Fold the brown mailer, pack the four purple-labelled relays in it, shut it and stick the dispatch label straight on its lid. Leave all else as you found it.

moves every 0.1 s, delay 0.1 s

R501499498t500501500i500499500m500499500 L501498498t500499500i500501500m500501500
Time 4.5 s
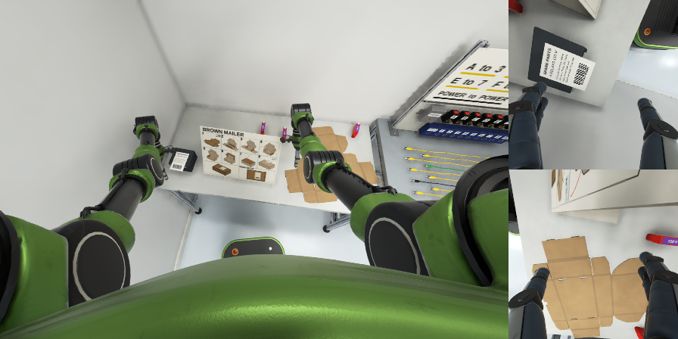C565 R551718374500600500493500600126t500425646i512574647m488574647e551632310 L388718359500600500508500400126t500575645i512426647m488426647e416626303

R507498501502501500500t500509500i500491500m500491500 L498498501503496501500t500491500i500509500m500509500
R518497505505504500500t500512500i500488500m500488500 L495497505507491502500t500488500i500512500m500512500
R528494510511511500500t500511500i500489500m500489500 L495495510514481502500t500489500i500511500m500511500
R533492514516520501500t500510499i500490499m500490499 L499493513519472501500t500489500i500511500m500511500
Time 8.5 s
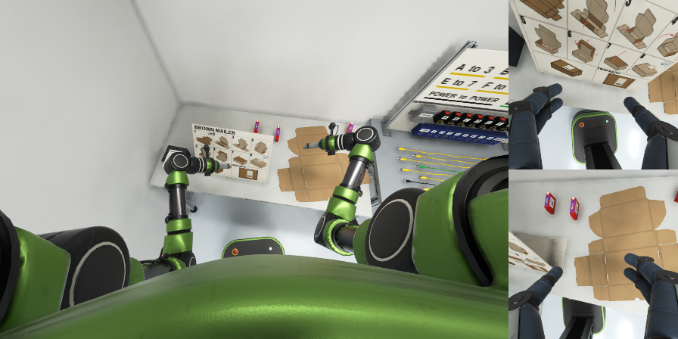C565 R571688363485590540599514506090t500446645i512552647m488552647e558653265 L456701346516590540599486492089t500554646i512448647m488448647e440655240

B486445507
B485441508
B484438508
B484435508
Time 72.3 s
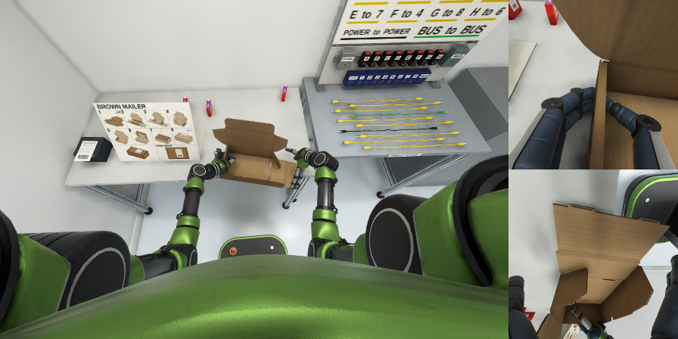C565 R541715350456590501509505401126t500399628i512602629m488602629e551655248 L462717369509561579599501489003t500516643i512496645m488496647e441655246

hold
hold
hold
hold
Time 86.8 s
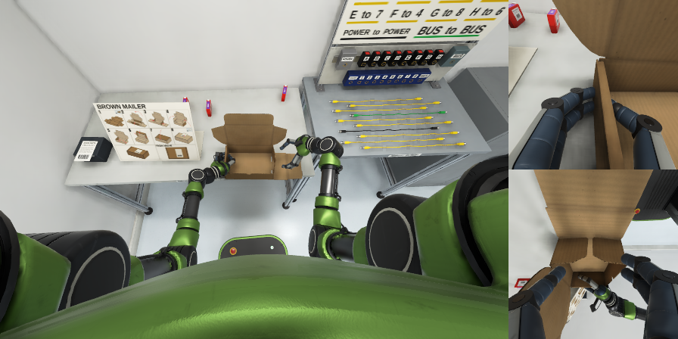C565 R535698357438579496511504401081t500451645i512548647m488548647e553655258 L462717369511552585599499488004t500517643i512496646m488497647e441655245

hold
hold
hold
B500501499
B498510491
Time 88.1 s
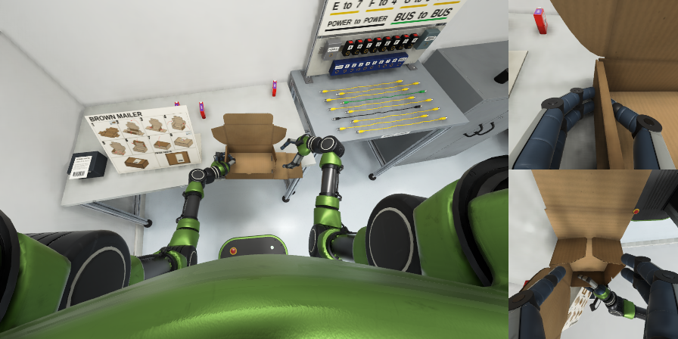C565 R537698358439579496511503401081t500451645i512548647m488548647e556655259 L464717370512552585599498488004t500517643i512496646m488497647e444655246

hold
hold
hold
hold
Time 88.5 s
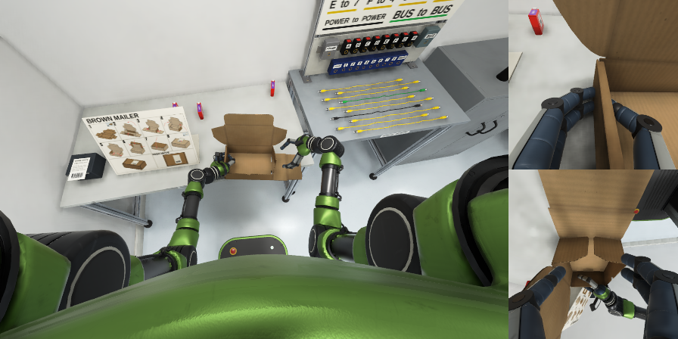C565 R535698357438578495511503401081t500451645i512548647m488548647e553655257 L461717369512552584599499487004t500517643i512496646m488497647e441655244

hold
hold
R504501495504495497500t500503500i500497500m500498500 L501499500500500500500
R506502490509490492500t500511500i500490500m500489500
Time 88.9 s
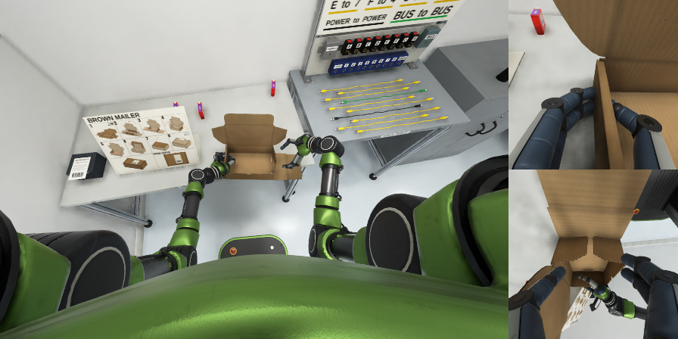C565 R535698357438579495512503401080t500451645i512548647m488548647e553655258 L462717369511552584599499488004t500517643i512496646m488497647e441655245

R511505482515483486500t500508500i500494500m500494500
R514506477520477482500t500502500i500498500m500498500 Lt500478489i500517490m500515493
R517508473522474480500t500502500i500498500m500498500 Lt500480491i500515492m500513495
R519508473523472479500t500514498i500489499m500489499 Lt500483492i500513493m500510496
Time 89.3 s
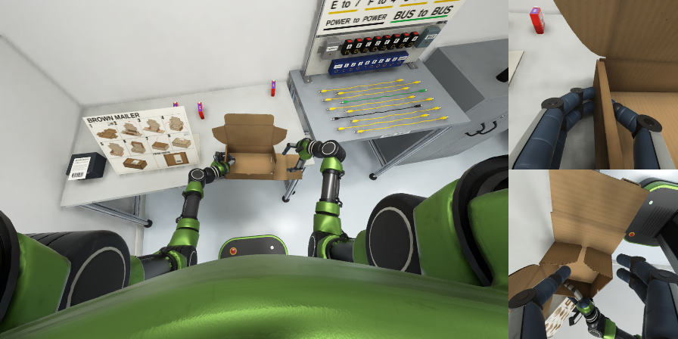C565 R539700351453588499533517407067t500458645i512542647m488542647e552655252 L462717369511553584599498488004t500517643i512496646m488497647e441655244

R519509473524472479500t500503500i500497500m500497500 L500500499
R519510473523471479500t500508499i500493499m500493499 Lm500511495
R519512475521468482500t500495501i500502500m500502500
R520514478517465486500
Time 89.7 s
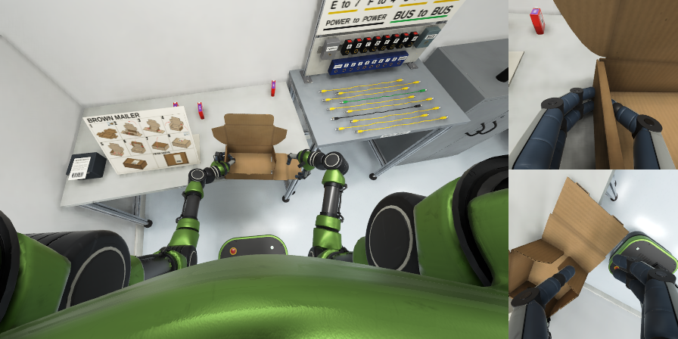C565 R546704343474596512566527430053t500466645i512535646m488535646e549655241 L462717369512553584599498488004t500517643i512496646m488496647e441655245

R520517482513461490500
R520520484510459492500
R521527484509459492500
R522536484510460492500 Lt500481491i500516492m500513494
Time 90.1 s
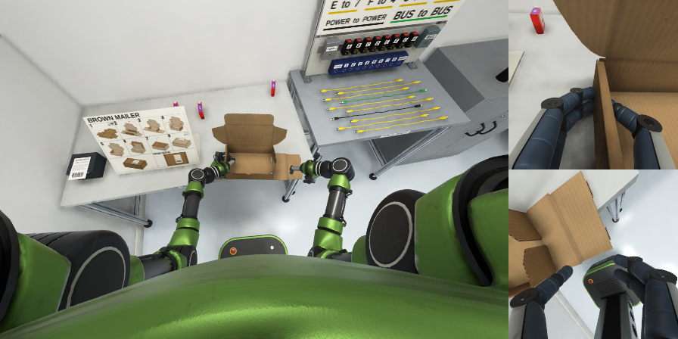C565 R553710337480596518592525471059t500461646i512537646m488537646e548654241 L462717369511553584599498488004t500517643i512496646m488496647e441655245

R521547485513468493500 Lt500478489i500517490m500515493
R518553490517478495500 Lt500476487i500519489m500517492
R513549499525488496500
R509538508533495498500
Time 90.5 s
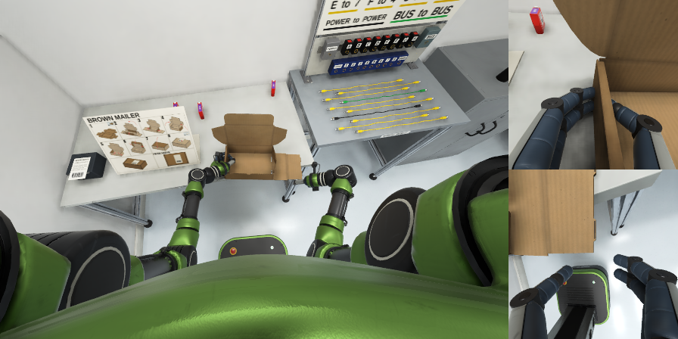C565 R560726332479594526598519509059t500461646i512537646m488537646e549655245 L462717369511553584599498488004t500517643i512496646m488497647e441655245

R505521515538498500500
R503509518541500503500
R502501519541498509500
R502497517537497513500
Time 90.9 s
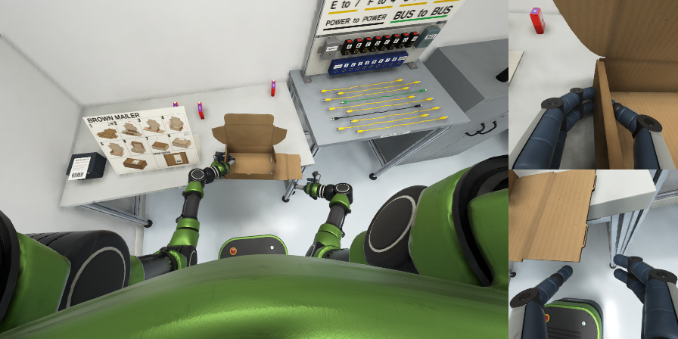C565 R561733339477574563597514519059t500461646i512537646m488537646e548655243 L462717369511553584599498488004t500517643i512496646m488497647e441655245

R503484513524496512500
R503472509509496508500
R500463506498496504500
R497461505494497503500
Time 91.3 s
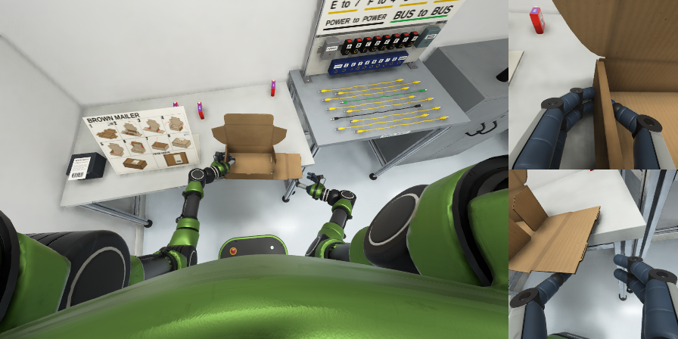C565 R562727343466552578594520527059t500461646i512537646m488537646e551655249 L462717369511553584599498488004t500517643i512496646m488497647e441655245

R492462505493498502500
R488463506493498502500
R484464507494498502500
R481466508494497502500
